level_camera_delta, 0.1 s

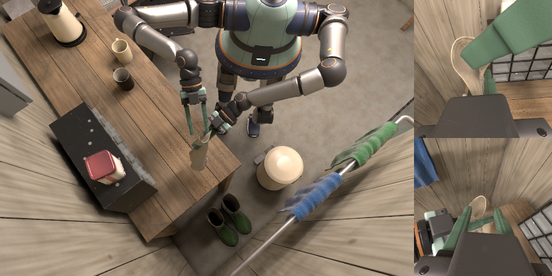R -40 830 310, 14 64 -76, -98 1 -17, 40. L -53 910 280, -72 34 -60, -64 0 77, 4. Camera 1224, -2 95 32, 100 2 0

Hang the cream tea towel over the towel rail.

R497486518 L504495497499499501496
